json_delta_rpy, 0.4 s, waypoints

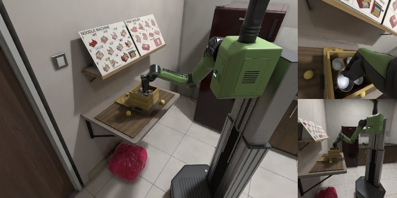R 463 -382 186, 12 7 -99, 34 -94 -3, 0, tips 15 39 124, 17 50 125, 7 45 63, -10 43 56. Base. Camera 447 653 828, -1 -82 -57, -100 2 -1

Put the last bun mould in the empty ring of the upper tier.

{"arm": {"position": {"x": -1.2, "y": -1.5, "z": -30.2}, "rotation": {"roll": 1.6, "pitch": 0.0, "yaw": -1.5}, "thumb": {"thumb_x": 6.6, "thumb_y": 23.0, "thumb_z": -10.0}, "index": {"index_x": 4.4, "index_y": -20.7, "index_z": -9.3}, "ring": {"ring_x": 0.0, "ring_y": 0.0, "ring_z": -0.1}}}
